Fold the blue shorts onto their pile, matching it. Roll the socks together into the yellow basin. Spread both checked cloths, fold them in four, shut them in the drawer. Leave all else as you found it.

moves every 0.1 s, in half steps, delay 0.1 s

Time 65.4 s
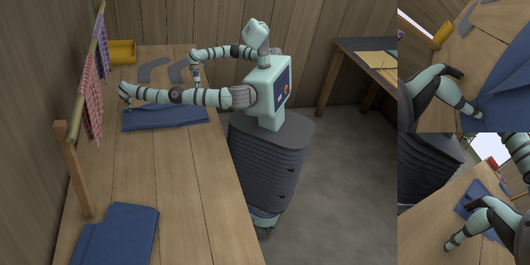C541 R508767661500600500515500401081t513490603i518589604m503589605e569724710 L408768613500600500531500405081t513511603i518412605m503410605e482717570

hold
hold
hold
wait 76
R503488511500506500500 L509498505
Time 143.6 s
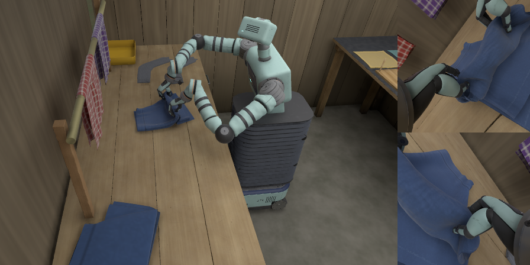C541 R461758622513599504405513472007t512520605i518539605m503540606e507704696 L478753583500600500600500501000t519453598i518440605m501450606e540738525

R499474502497500510500 L488470498e489488508
R499474502498500508500 L488470498
R499474502499500506500 L487470499
R499474502499500506500 L487470499
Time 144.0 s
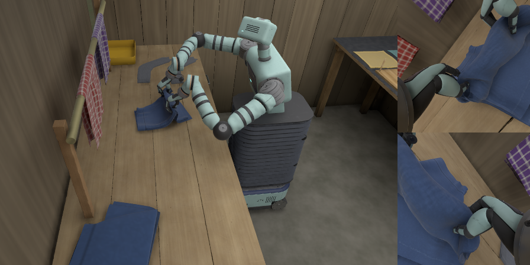C541 R460753622507600502404507472007t512520605i518540605m503540606e508701698 L475747582500600500600500501000t519453598i518440605m501450606e537734526

R499474502498500508500 L488470498
R499474502498500508500 L488470498
R499474502497500505500 L488470498
R501480503497500505500 L489476499
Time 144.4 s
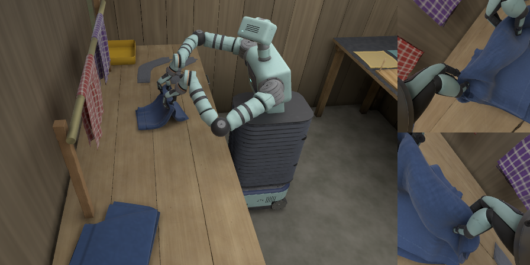C541 R459747622502600501404502472007t512521605i518540605m503540606e508699699 L472741581500600500600500501000t519453598i518440605m501450606e534730527

R501486503 L494484499
L498490499
R502496501 L500496500
hold
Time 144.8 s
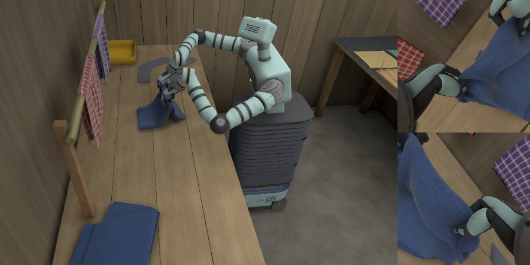C541 R459745623500600500404500472007t512521605i518540605m503541606e509698700 L471738581500600500600500501000t519453598i518440605m501450606e534728528

hold
hold
R498504499 L498504499
R494508499 L492510498
R491512500 L488518498
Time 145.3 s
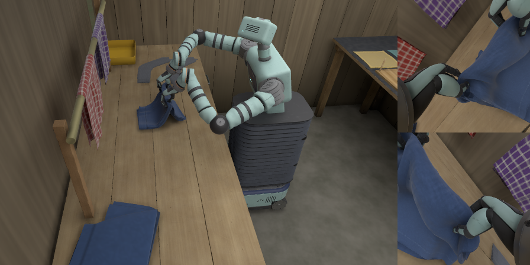C541 R458746622501600500404501472007t512521605i518540605m503541606e508699699 L469739581500600500600500501000t519453598i518440605m501450606e534729528

R489516499 L484522496
R487518499 L483524498
R488518498 L485524498
R489520499 L486526497
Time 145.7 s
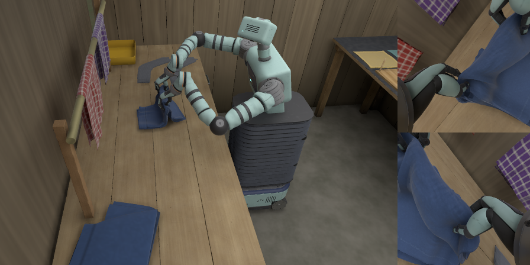C541 R455750622501600500404501472007t512521605i518540605m503541606e508702697 L465745581500600500600500501000t519453598i518440605m501450606e534732530

R489520499 L488526498
R489520499 L488526498
R491520500 L488528498
R491522500 L489528499
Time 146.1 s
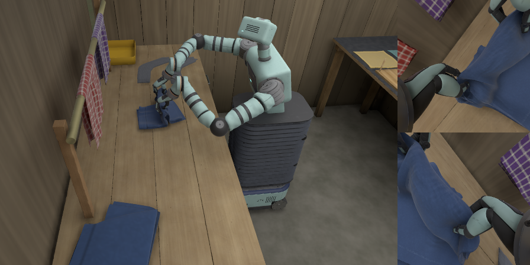C541 R453755622501600500404501472007t512521605i518540605m503541606e507705696 L462751580500600500600500501000t519453598i518440605m501450606e534734531

R491524500 L489528499
R494524499 L489528499
R494522499 L490528497
R496518500 L494524499
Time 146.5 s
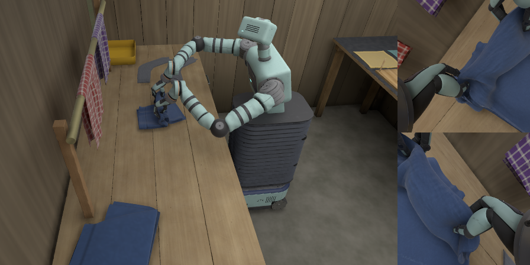C541 R451760621501600500404501472007t512521605i518540605m503541606e507708694 L459757580500600500600500501000t519453598i518440605m501450606e535737532

R497514501 L496516500
L500508500
R500504500
hold
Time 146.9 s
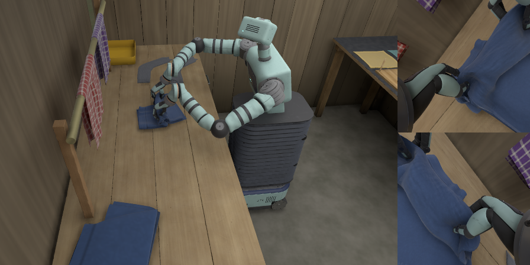C541 R450762621501600500404501472007t512521605i518540605m503541606e507709694 L459760580500600500600500501000t519453598i518440605m501450606e535738532

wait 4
Rt505541481
Rt504534487i497483491m501492494 Lt498490494i499517495m502508496
Rt501511497i500507500m500512499 Lt495515504i499502499m502493499
Rt500488500i501528501m500526500 Lt494537506i499490500m501480499
Rt500482500i500529499m501526499 Lt494542506i500486500m502482500
